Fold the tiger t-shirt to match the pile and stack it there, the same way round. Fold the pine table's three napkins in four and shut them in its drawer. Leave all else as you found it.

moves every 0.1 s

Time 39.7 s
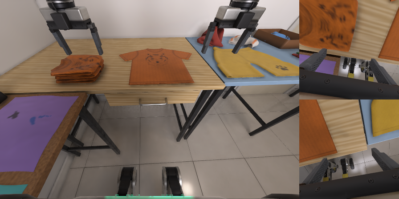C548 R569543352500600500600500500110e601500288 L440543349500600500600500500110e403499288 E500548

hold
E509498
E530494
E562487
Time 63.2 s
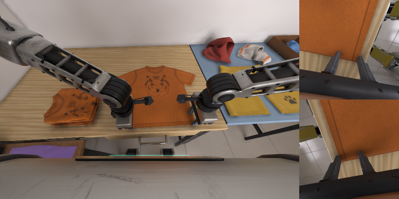C557 R549607294500600500495500600044e614523286 L481607290500600500505500400044e417522307 E500558

hold
hold
R500501501 L500502500
R500503500 L500503500
R500504500 L500503500
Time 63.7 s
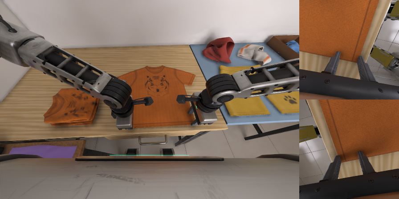C557 R549608294500600500495500600044e614523286 L481608290500600500506500400044e417523307 E500558

R500503500 L500503500
R500503500 L500503500
R500503500 L500503500
R500503500
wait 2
R500502500500500500495 L500502500500500500495
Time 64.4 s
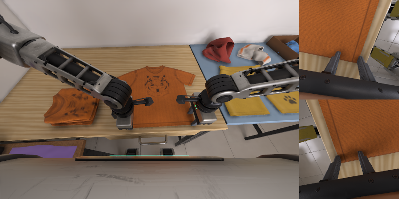C557 R549608294500600500495500600044e614523286 L481608290500600500506500400044e417524307 E500558

R500502500500500500490 L500502500500500500490
hold
R500502500500500500496 L500502501500500500496
hold
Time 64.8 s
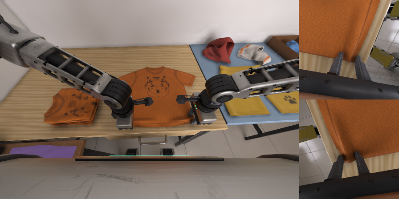C557 R549608294500600500495500600031e614523286 L481608290500600500505500400030e417524307 E500558

hold
R500502500500500500495 L499502501500500500496
hold
hold
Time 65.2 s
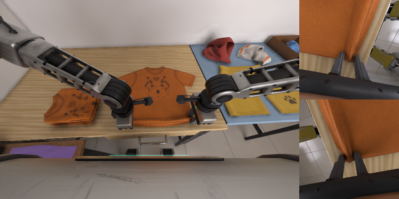C557 R549608294500600500495500600026e614523286 L481608290501600500505500400026e417524307 E500558

R500502500500500500496 L500502501500500501495
hold
hold
hold
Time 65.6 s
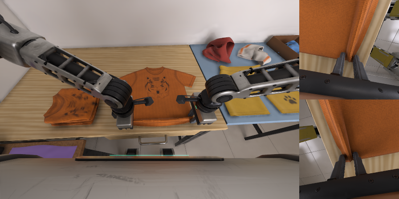C557 R549608294500600500495500600022e614523286 L481608290500600500505500400021e417524307 E500558

R500502500500500500495 L499502501501500500495
hold
hold
hold
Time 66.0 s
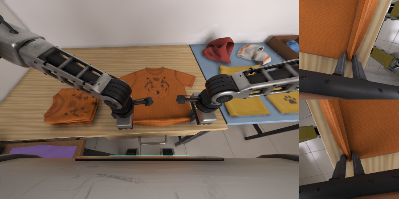C557 R549608294500600500494500600017e614523286 L481608290500600500505500400017e417524307 E500558

R500502500500500500495 L500502500500500500495
hold
hold
hold
R500502500500500500494 L499502501500500501494
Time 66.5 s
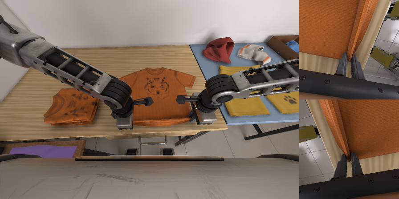C557 R549608294500600500494500600005e614523286 L481608290500600500505500400004e417524307 E500558

R500502500500500500494 L499502501500500501494
hold
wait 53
R501498500 L500498500
R501494500 L500494501
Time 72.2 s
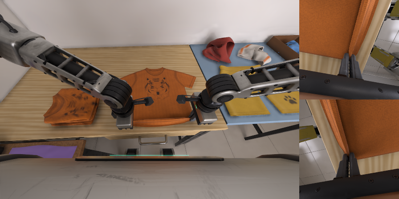C557 R549607294500600500494500600005e614523286 L481607290500600500505500400004e417523307 E500558

R500490501 L500490501
R499487502 L499487501
R500485503 L499485504
R500484505 L499484506
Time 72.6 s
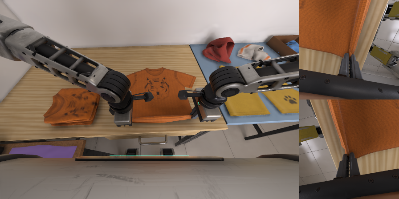C557 R549602295500600500494500600005e615521285 L481601291500600500505500400004e416520306 E500558

R499482509 L499482509
R499480511 L499480512
R498478512 L499478514
R498476513 L499476514
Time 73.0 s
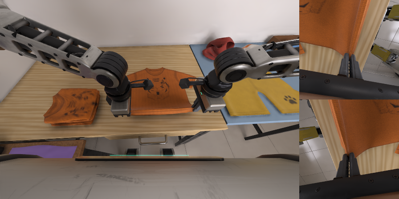C557 R548592300500600500494500600005e615516284 L480592297500600500505500400004e413514304 E500558

R498475513 L498475514
R498475511e497486498 L498475512e493485493
R498475508 L498475509e494485492
R498475505 L498475506e494487493
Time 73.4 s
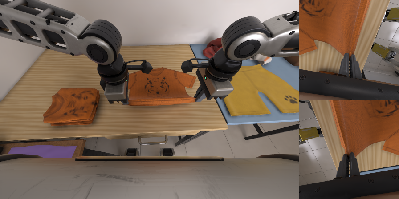C557 R547580304500600500494500600005e614510283 L479580301500600500505500400004e410507301 E500558

R498474503 L499474503e494486493
R498473501 L498473501
R498472500 L498472500
R498470500 L498470500
